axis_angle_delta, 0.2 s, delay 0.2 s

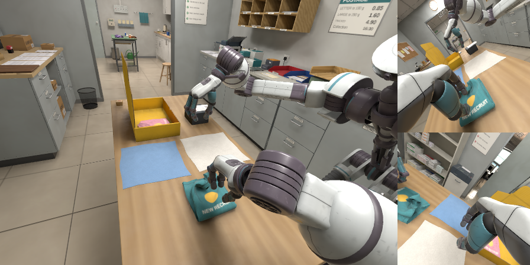R 778 -329 178, 1 0 -100, 100 1 1, 31, tips 22 32 153, 30 84 155, 6 84 155. L 850 7 109, 0 -20 -98, 0 98 -20, 26, tips 21 -35 153, 30 -81 155, 6 -81 155. Base. Camera 1089 315 525, -37 -77 -52, -92 39 7

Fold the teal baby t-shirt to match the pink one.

right position: 0.0 0.0 -0.1; gripper: 3.1; thumb: 0.0 0.0 0.0; index: 0.0 0.0 0.0; middle: 0.0 0.0 0.0
left position: 0.0 -0.4 -3.2; rotation: 1.00 -0.02 -0.01 2.0; gripper: 3.4; thumb: 0.0 0.4 0.0; index: 0.0 -0.4 0.0; middle: 0.0 -0.4 0.0
base: 0.0 0.0 0.0
